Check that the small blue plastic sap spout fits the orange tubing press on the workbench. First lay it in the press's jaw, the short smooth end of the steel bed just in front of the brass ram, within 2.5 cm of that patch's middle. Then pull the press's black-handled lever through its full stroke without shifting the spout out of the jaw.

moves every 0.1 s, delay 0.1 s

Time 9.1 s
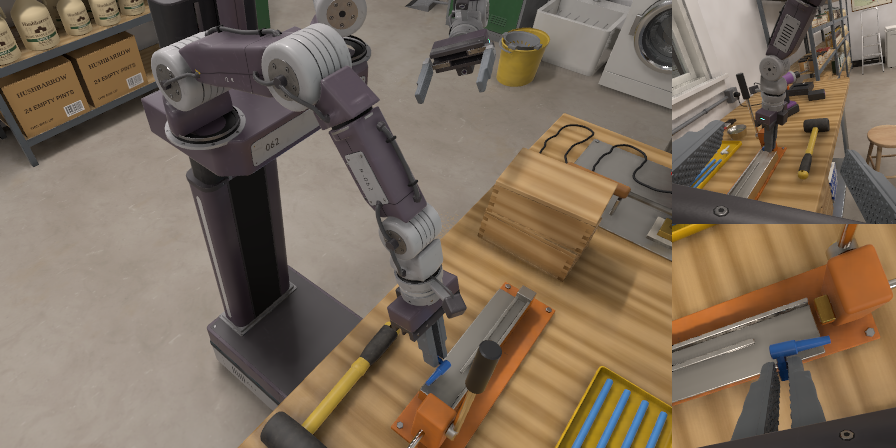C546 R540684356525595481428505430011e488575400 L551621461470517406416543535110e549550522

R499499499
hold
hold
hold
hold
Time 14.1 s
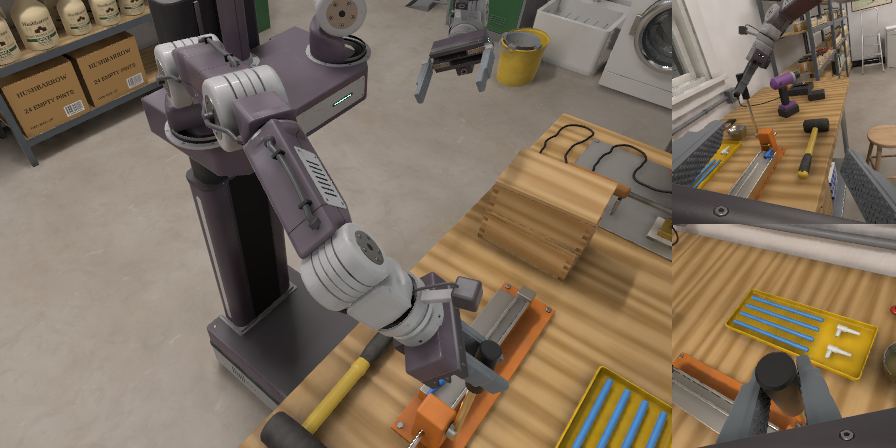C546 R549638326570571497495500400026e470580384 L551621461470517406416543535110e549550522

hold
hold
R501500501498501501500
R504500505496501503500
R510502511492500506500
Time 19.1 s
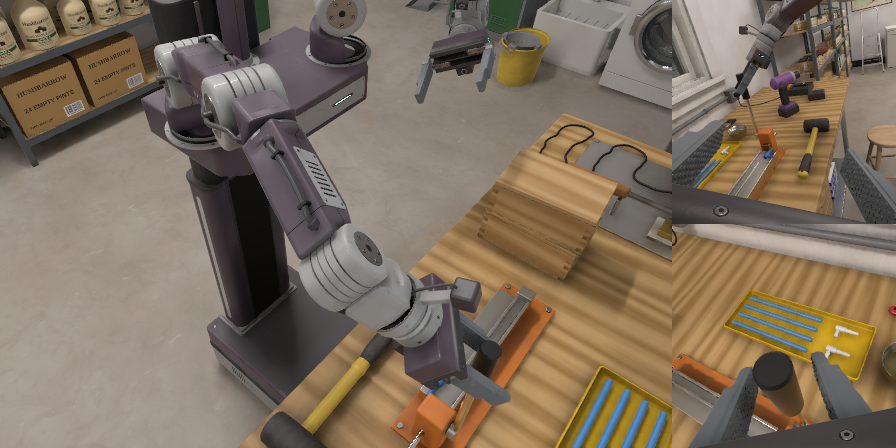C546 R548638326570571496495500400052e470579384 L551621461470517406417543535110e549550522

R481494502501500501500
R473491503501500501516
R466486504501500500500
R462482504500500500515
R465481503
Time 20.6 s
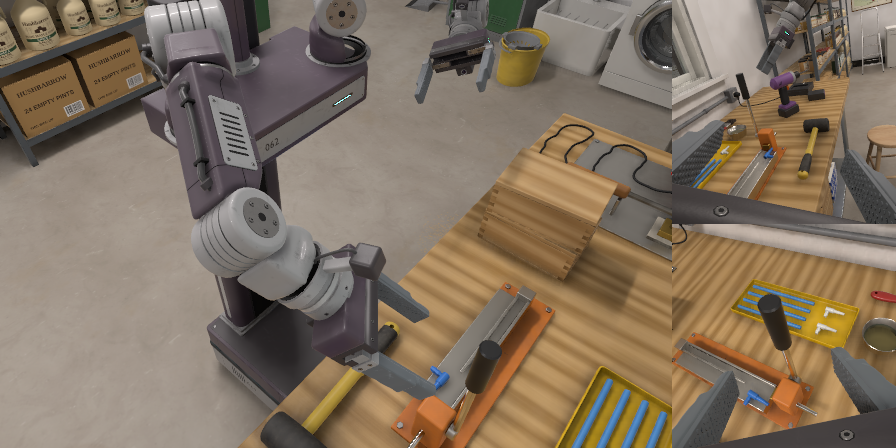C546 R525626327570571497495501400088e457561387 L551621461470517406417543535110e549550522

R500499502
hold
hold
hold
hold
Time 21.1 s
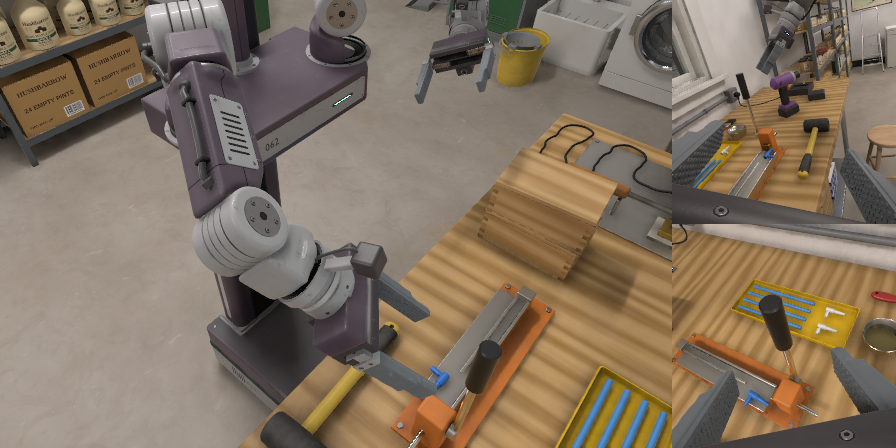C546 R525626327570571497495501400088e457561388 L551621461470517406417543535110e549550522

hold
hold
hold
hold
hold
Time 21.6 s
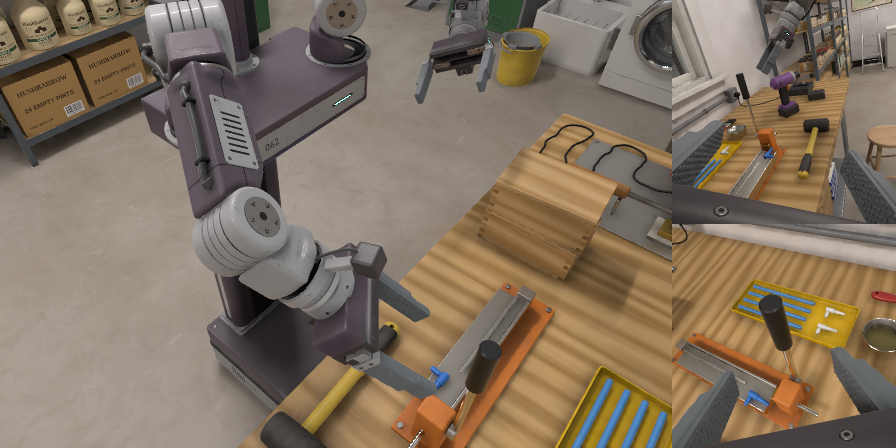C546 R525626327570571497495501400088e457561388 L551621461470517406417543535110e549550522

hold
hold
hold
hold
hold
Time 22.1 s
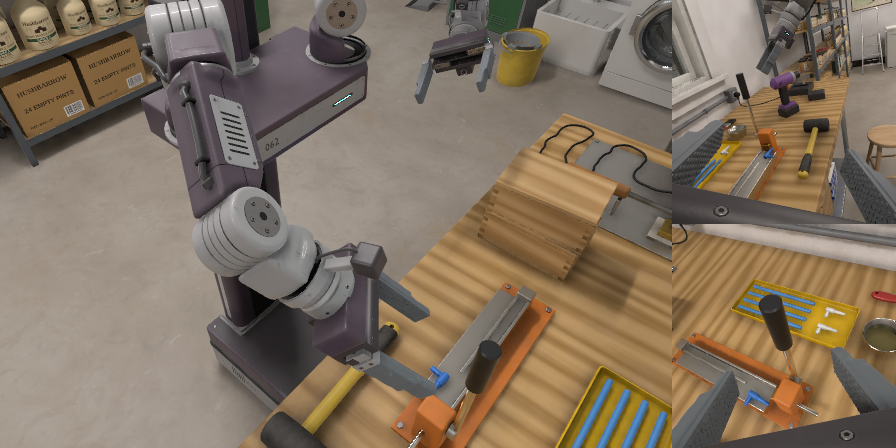C546 R525626327570571497495501400088e457561388 L551621461470517406417543535110e549550522

hold
hold
hold
hold
hold
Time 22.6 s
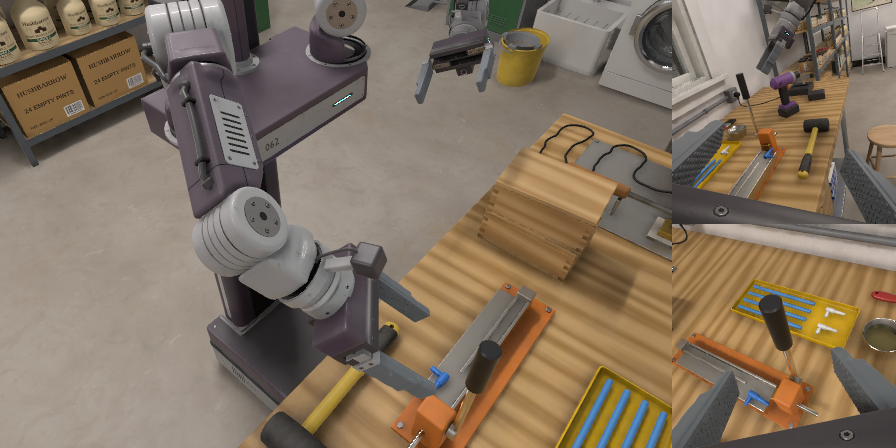C546 R525626327570571497495501400088e457561388 L551621461470517406417543535110e549550522

done
